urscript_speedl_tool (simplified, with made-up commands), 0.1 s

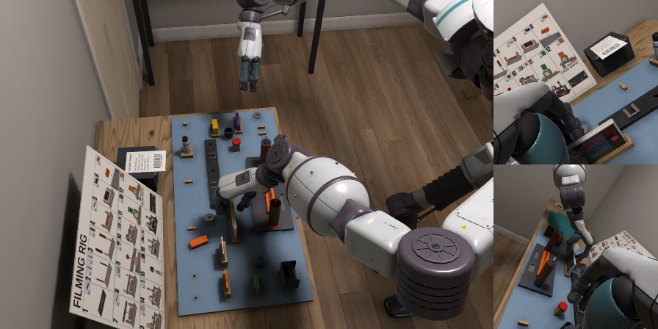R 25 982 1066, -4 98 -21, -16 -21 -96, 32, tips 21 31 154, 33 84 155, 9 84 154. L -21 1094 692, -8 100 -1, 99 8 12, 21, tips 22 -38 153, 33 -80 154, 9 -79 155. Base. Camera 1167, 1 79 61, 100 -1 0

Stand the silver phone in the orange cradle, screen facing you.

right: speedl(in_tool([0.000, 0.000, 0.000, 0.00, 0.00, 0.00]), a=5)
right: rq_move(185)
right: set_thumb([0.000, 0.000, 0.000])
right: set_index([0.000, 0.000, 0.000])
right: set_middle([0.000, 0.000, 0.000])
left: speedl(in_tool([0.000, 0.000, 0.000, 0.00, 0.00, 0.00]), a=5)
left: rq_move(220)
left: set_thumb([0.000, 0.000, 0.000])
left: set_index([0.000, 0.000, 0.000])
left: set_middle([0.000, 0.015, 0.004])
set_base([0.000, 0.000, 0.00])
